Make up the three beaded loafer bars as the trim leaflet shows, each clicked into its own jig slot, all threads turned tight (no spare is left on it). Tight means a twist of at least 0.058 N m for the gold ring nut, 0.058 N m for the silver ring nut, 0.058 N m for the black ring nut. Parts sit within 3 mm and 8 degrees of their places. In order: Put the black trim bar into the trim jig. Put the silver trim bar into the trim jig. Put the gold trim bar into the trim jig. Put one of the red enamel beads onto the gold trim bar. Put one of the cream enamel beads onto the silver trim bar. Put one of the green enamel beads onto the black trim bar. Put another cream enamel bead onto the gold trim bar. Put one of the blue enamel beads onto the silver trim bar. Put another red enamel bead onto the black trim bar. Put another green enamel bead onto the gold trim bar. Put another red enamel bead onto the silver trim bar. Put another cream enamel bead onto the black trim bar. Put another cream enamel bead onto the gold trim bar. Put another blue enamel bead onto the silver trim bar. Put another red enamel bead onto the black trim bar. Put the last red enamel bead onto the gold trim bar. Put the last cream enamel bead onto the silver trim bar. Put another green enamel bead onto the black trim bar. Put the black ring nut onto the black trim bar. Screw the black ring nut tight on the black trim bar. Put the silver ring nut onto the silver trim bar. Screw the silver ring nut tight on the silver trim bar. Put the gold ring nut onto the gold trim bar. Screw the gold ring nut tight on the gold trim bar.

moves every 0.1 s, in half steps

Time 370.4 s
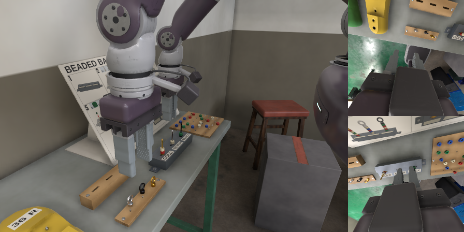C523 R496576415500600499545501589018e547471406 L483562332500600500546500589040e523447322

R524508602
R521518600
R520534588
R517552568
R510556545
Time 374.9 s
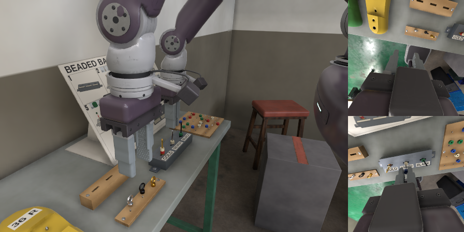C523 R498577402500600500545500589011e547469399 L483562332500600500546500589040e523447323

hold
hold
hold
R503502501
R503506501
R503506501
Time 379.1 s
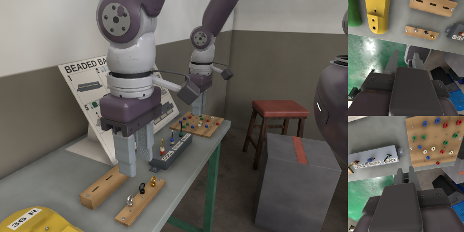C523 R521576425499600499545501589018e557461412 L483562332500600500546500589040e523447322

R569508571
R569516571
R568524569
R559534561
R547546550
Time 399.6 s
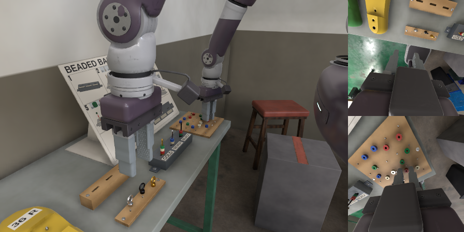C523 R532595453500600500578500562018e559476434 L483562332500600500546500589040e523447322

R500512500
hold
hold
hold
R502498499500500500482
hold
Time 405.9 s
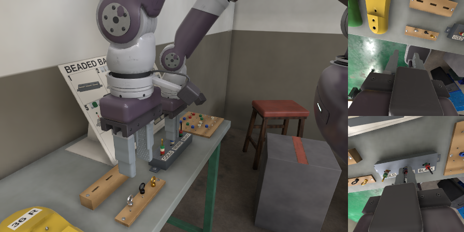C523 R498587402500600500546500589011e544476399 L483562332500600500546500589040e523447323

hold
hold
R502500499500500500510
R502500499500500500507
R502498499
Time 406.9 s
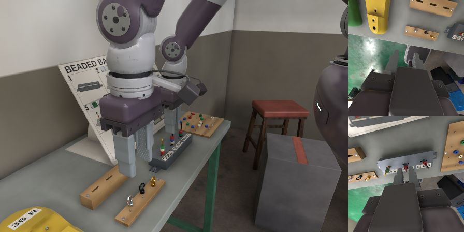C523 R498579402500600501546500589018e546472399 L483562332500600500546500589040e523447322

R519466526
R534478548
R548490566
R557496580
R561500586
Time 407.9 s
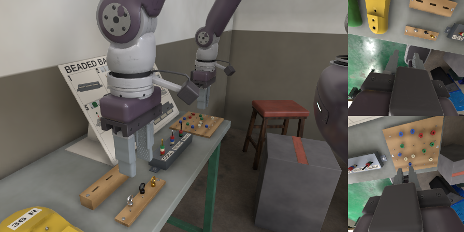C523 R526577443499600500546501589018e560462422 L483562332500600500546500589040e523447322

R561524586
R553536575
R545546563
R530546541
R514542519
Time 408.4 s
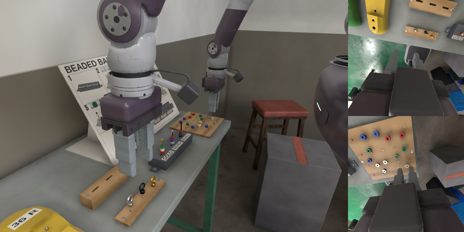C523 R537588459500600499546501589018e564469436 L483562332500600500546500589040e523447322

R506528506
R503514501
hold
hold
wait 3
R501500497
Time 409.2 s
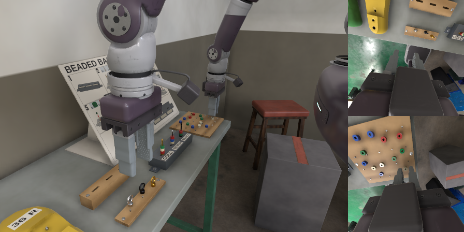C523 R537591459500600500546500589018e564473437 L483562332500600500546500589040e523447323

hold
R501498497
hold
hold
R499512498
R497526499
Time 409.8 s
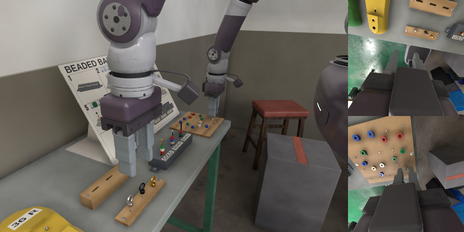C523 R537593459500600500546500589018e563474437 L483562332500600500546500589040e523447322

R500522500
R502510499
R502502499
hold
hold
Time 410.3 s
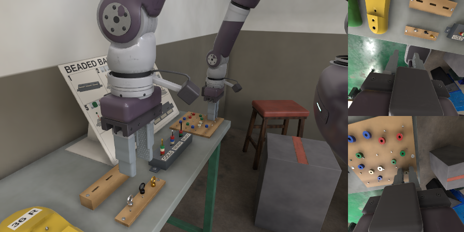C523 R537596459500600500546500589018e562477438 L483562332500600500546500589040e523447322

hold
R502498499500498500482
hold
hold
hold
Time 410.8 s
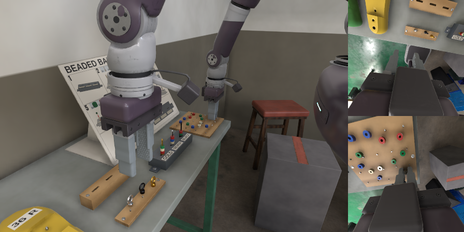C523 R537596459500600500545500589011e562477438 L483562332500600500546500589040e523447322

R499492498
R499480498
R501466497
R500454494
R488444483
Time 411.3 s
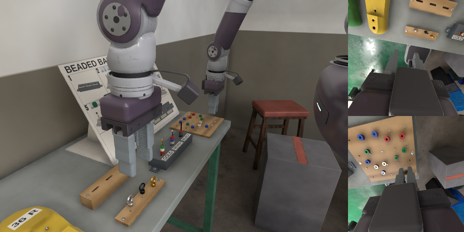C523 R536588458500600500545500589011e564471436 L483562332500600500546500589040e523447322

R476438466
R464440446
R450452430
R444466421
R442476418
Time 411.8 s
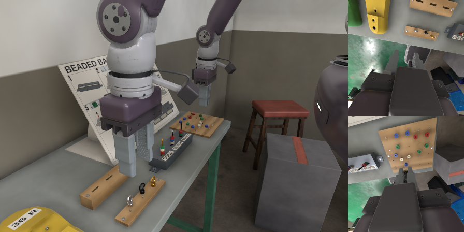C523 R524575441500600501545499589011e561461423 L483562332500600500546500589040e523447323

R439486414
R439494414
R442498416
R447500425
R457506438
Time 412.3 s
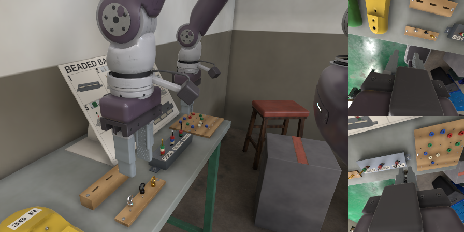C523 R508574419501600501545499589011e553463410 L483562332500600500546500589040e523447323

R469512455
R483514474
R494510489
R501506497
R503502501498500501500
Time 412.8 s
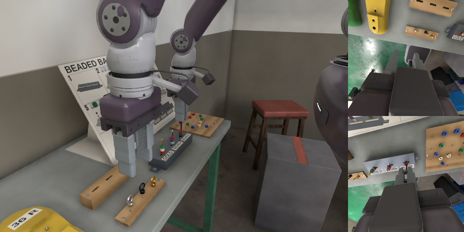C523 R505577415500600500545500589011e550467406 L483562332500600500546500589040e523447323

hold
hold
hold
R501502502
R501506502
R501508502
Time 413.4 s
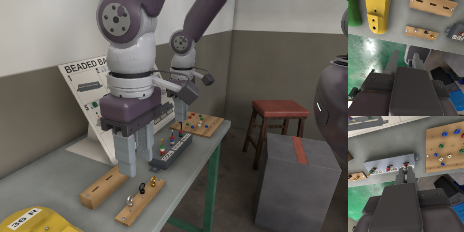C523 R505578415500600500545500589011e550468407 L483562332500600500546500589040e523447322

R502508499
R504506499
R504506499
R503506501
R503504501
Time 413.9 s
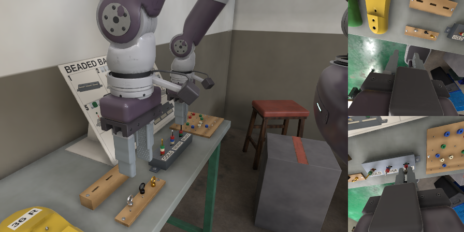C523 R505581415500600500545500589011e549469407 L483562332500600500546500589040e523447322

R502504499
R502504499
hold
hold
hold
R503504501
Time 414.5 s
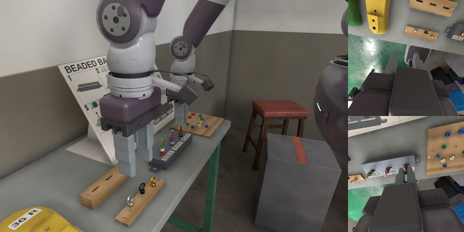C523 R505582415500600500545500589011e549470407 L483562332500600500546500589040e523447322

R502512499
R502520499
R502524499
R503516501
R503508501
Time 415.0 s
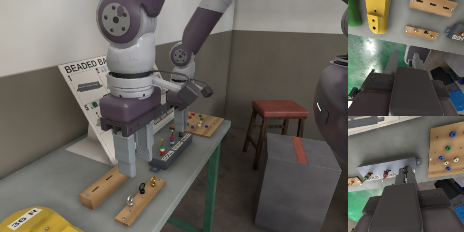C523 R505587415500600500545500589011e547474407 L483562332500600500546500589040e523447322

hold
hold
hold
R503498501
hold
hold
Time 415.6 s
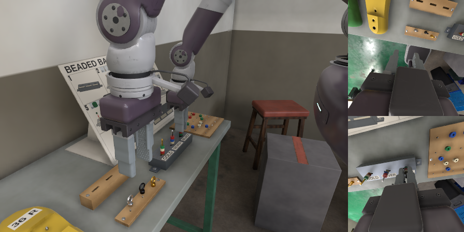C523 R505587415500600500545500589011e547474407 L483562332500600500546500589040e523447323

hold
R502500499500500500510
R502500499500500500507
hold
hold
R500496500
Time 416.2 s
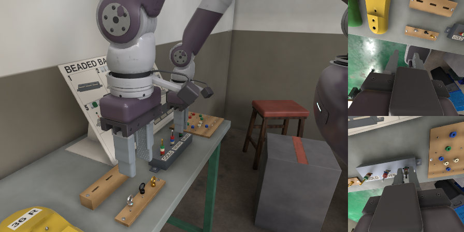C523 R505587415500600500545500589018e547474407 L483562332500600500546500589040e523447322

R502488499
R502480499
R502468499
R504460501
R512466513500498500500
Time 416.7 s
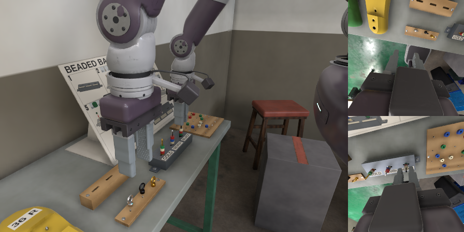C523 R505579415500600500545500589018e549469407 L483562332500600500546500589040e523447322

R522478531500494500500
R535490550500490500500
R546498565500488500500
R551508574502486499500
R556518577502484499500
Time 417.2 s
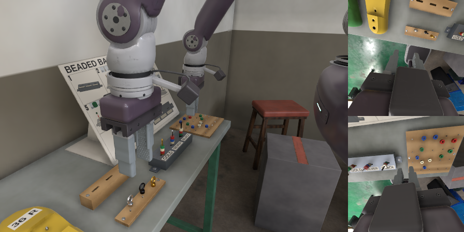C523 R516579431500600500535500594018e554465415 L483562332500600500546500589040e523447322

R549532568502484499500
R538546553502486499500
R522548531502486499500
R511542513500488500500
R504526505500490500500
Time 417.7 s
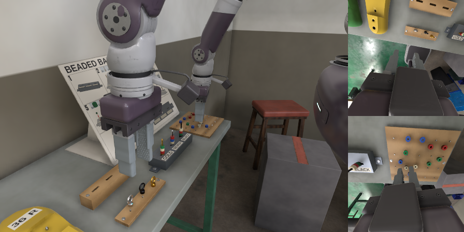C523 R522590441500600499522501597018e555472425 L483562332500600500546500589040e523447322

R504514499
hold
R502500499
hold
hold
R502514499
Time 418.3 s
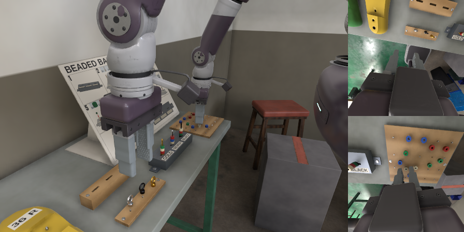C523 R522591441500600500521500598018e554474425 L483562332500600500546500589040e523447322

R502526499
R500522500
R502510499
R502502499
hold
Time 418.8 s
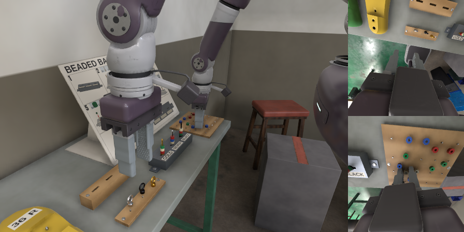C523 R522596441500600500521500598018e553478426 L483562332500600500546500589040e523447322

hold
hold
R502498499500498500482
hold
hold
hold
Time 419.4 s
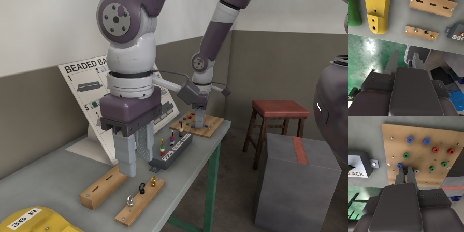C523 R522596441500600500520500598010e553478426 L483562332500600500546500589040e523447322

R502492499
R502480499
R502466499500502500500
R501454497500504500500
R494442489500504500500
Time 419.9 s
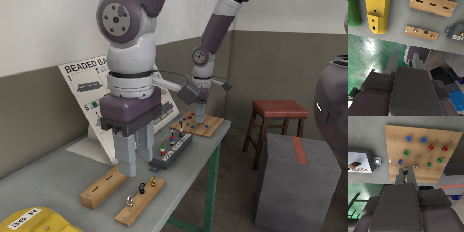C523 R522590441500600500522500598010e555472425 L483562332500600500546500589040e523447322

R488430476500506500500
R478432457500508500500
R465444436500508500500
R456464422499510498500
R450484415497510499500
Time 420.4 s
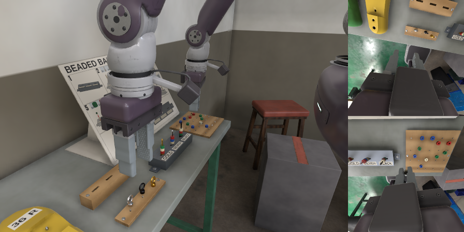C523 R515574428500600501529499596010e556462414 L483562332500600500545500589040e523447323

R449496411498510501500
R448500409499510503500
R451500411499510503500
R451502411498510501500
R452504415498510501500
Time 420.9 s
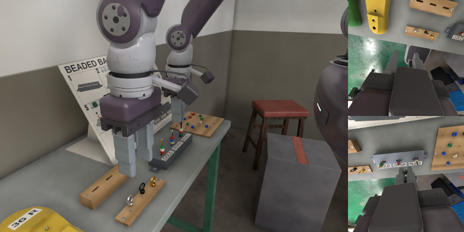C523 R501574404500600501538499593010e549466400 L483562332500600500546500589040e523447323

R454506420498508501500
R463506436499508503500
R475508453499508503500
R486510471
R494508489498502501500
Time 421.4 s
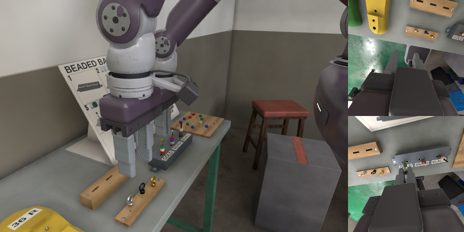C523 R492577388500600500544499590010e544473391 L483562332500600500546500589040e523447323

R499504498500502500500
hold
hold
hold
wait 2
R505498503
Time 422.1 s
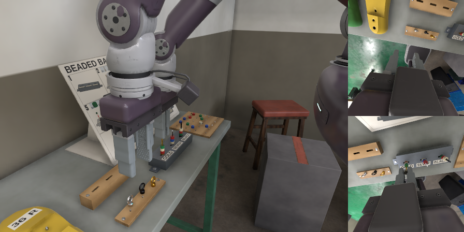C523 R491577388500600501545499589010e544474391 L483562332500600500546500589040e523447322

hold
hold
R503498501
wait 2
R501502502
R499506503499500503500
R501508502
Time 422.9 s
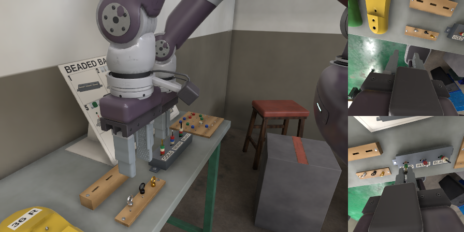C523 R491578389500600500545500589010e544474391 L483562332500600500546500589040e523447322

R503508501
R503506501
R503504501
R503504501
R503504501
